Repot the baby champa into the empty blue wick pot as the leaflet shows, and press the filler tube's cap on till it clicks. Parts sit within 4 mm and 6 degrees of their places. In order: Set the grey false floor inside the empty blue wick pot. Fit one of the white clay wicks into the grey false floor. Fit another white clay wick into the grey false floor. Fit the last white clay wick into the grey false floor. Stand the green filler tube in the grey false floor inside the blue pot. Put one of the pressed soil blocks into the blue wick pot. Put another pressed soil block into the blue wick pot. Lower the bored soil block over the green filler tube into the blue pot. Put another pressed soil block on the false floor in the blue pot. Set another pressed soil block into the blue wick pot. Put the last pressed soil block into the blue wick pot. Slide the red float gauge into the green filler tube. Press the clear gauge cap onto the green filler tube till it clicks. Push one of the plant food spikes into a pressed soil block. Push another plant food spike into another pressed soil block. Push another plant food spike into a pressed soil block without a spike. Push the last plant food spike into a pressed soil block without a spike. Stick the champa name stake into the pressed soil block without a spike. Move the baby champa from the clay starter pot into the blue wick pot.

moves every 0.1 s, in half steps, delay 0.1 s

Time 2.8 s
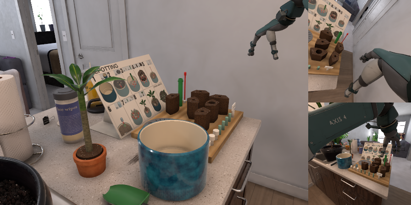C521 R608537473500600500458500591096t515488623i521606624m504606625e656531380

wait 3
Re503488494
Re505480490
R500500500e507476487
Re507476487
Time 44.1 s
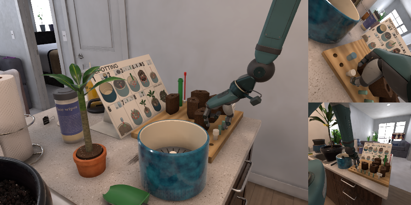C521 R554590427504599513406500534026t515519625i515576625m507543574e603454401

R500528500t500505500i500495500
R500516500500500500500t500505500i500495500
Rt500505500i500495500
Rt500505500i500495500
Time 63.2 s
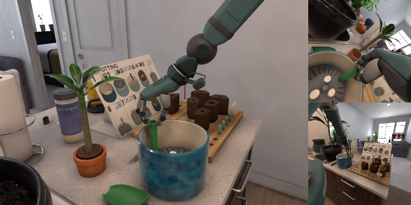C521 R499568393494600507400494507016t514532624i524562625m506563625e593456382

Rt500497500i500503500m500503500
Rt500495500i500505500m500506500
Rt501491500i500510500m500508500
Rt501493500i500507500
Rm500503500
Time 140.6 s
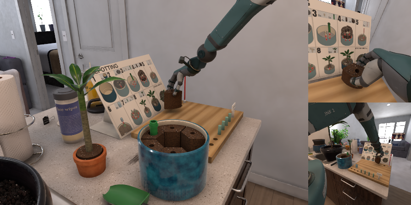C521 R520576492459591489474500597043t515517624i523574625m506575626e599472424

R475432424500488500500
R474450412500486500500
R473464402500484500500
R475474396500482500500
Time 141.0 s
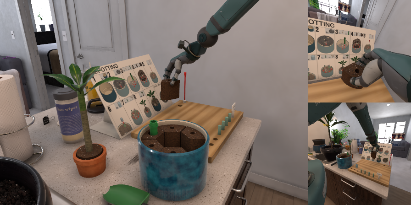C521 R516561477460591486466500594043t515517624i523574625m506575626e602461414

R480480393500482498500
R484484393498484498500
R486486391498484500500
R492486388500482500500
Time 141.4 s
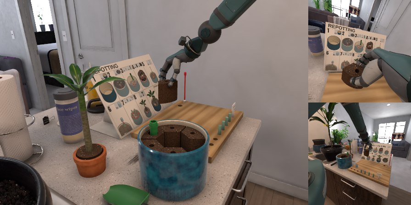C521 R511557454463591481454500589043t515517624i523574625m507575626e604454403

R496486390500482500500
R500486392500482500500
R504486391498482500500
R510484389498482500500
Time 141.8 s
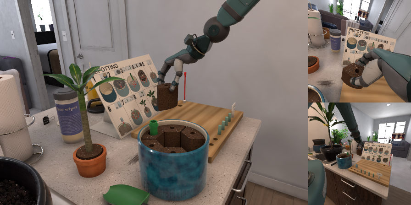C521 R511554431465591476442499582043t515517624i523574625m507575626e607448394

R514484390500480500500
R518484392500480498500
R524484391498480498500
R528486393498480500500
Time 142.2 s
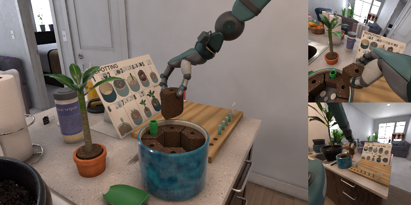C521 R514551408469591472431499572043t515517624i523574625m507575626e613443385

R533488395500480500500
R537496398500480500500
R540506408498482500500
R528520435498488498500
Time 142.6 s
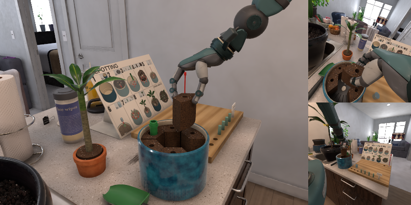C521 R521548386474591467421499561043t515517624i523574625m507575626e621440378

R515528463500492498500
R505522484
hold
hold
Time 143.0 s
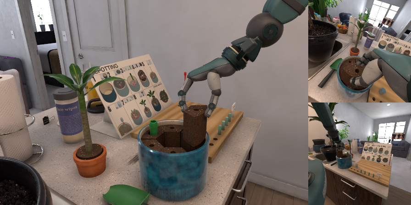C521 R525553376477591466417500556043t515517624i523574625m507575626e621440376

R502498498
hold
R500500500
R500504500
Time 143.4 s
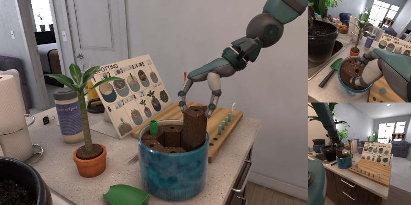C521 R525553376477591465417500556043t515517624i523574625m507575626e620440376

R500514502500500498500
R498522502
R498524502
R500522500
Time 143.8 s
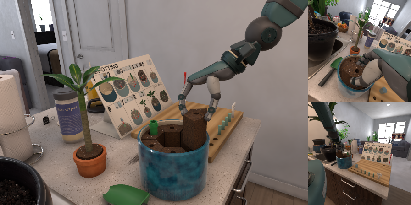C521 R525556376478591465417501556043t515517624i523574625m507575626e618441376

R502522500
R500516500
hold
hold
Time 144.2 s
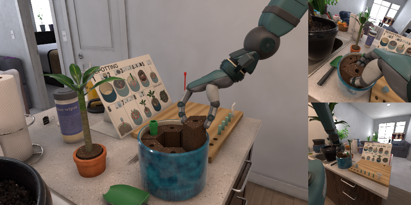C521 R525560376478591465417501556043t515517624i523574625m507575626e614442377

hold
hold
R500512500
R502526500
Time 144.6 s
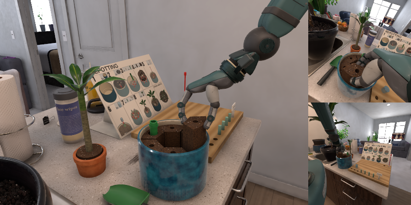C521 R525561376478591465417501556043t515517624i523574625m507575626e614442377

R502536500
R502540500
R502536500
R502524500
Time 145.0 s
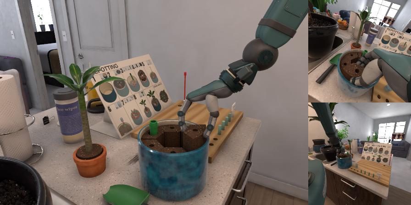C521 R525568376478591465417501556043t515517624i523574625m507575625e608445377

R500510500
R502504500
hold
hold
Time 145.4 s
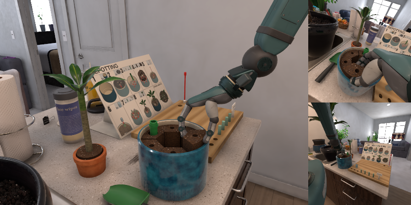C521 R525571376478591465417501556043t515517624i523575625m507575625e605447377

Rt501507499i500497500m500496499
Rt501500500i500499500m500499500
Rt500498500i500502500m500502500
Rt500496500i500504500m500504500
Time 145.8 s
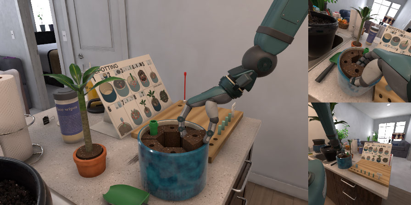C521 R525571376478591465417501556045t516516624i524576625m507576626e605447377

Rt499492500i500508500m500508500
Rm500507500
R500502502t499496500i500504500m500504500
Rt499500500i500501500
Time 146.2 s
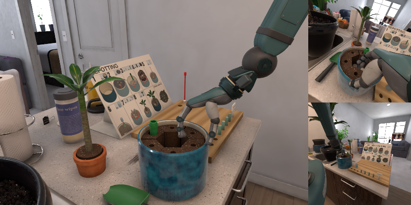C521 R526571376478591465417501556060t515509624i524583625m507584626e605447377

Rt500501500
Rm500499500
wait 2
Rt500495500i500506500m500506500
R500502500
R502512498
R504524496t500498500
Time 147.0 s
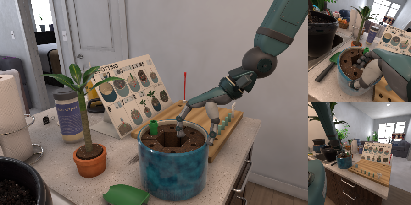C521 R526572376478591465417501556067t515506624i524588626m507588626e604447378

R502538496
R502544498
R506534497500498500500
R510520495
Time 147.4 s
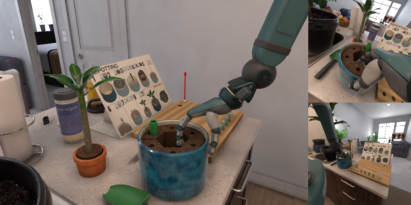C521 R526579375478591465417501555070t515504624i524589625m507589626e598451378

R511508493
R511502493
hold
hold
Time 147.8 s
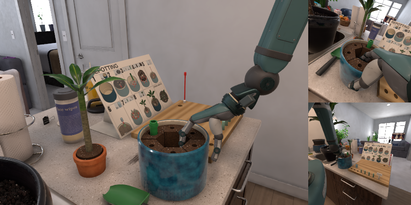C521 R528582374478591465416501555071t515504624i524589625m507589626e597453377

hold
R498482502t500512500i500488500m500488500
R495460507
R491436515502502500500t500511500i500501500m500500499
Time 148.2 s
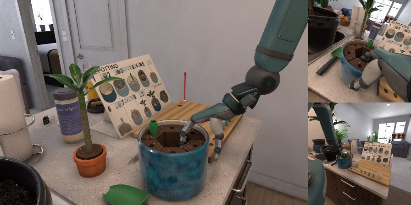C521 R528580374478591465416501555065t515507625i524587626m507587626e598452377

R486424527504502498500t500498500i500501500m500499499
R471440557506506497500t501502500i500500499m500498499
R460470586510508497500t501505499i500495499m500495499
R457486602510508497500t500507499i500495500m500495499
